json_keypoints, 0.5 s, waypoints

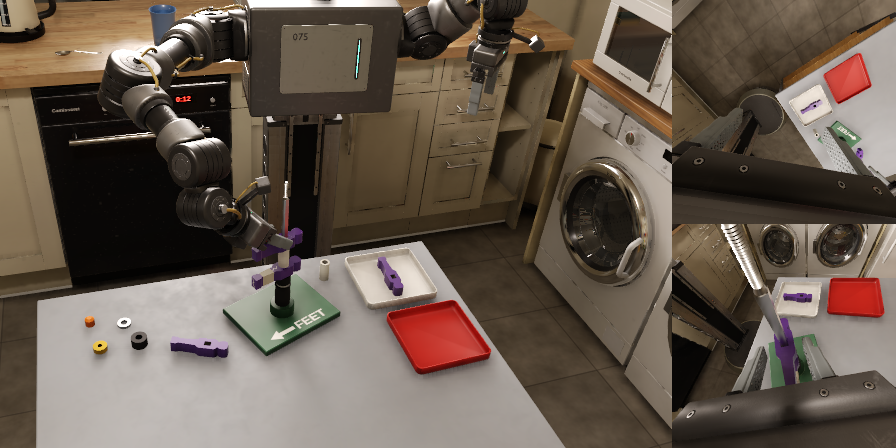R 558 -176 223, -37 67 -64, 88 48 0, 50. L 401 279 428, 0 0 -100, 78 -63 0, 110. Camera 1638 -355 1050, -78 22 -58, 22 97 7
{"right": {"points": [602.6, -256.1, 300.1, 527.3, -192.7, 223.1, 588.4, -159.0, 222.8]}, "left": {"points": [401.2, 279.0, 547.8, 451.7, 238.0, 427.8, 350.5, 319.5, 427.7]}}

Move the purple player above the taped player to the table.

{"right": {"points": [594.2, -240.8, 285.8, 519.0, -177.2, 208.9, 580.0, -143.5, 208.6]}, "left": {"points": [401.2, 279.1, 547.7, 451.8, 238.1, 427.8, 350.5, 319.6, 427.7]}}
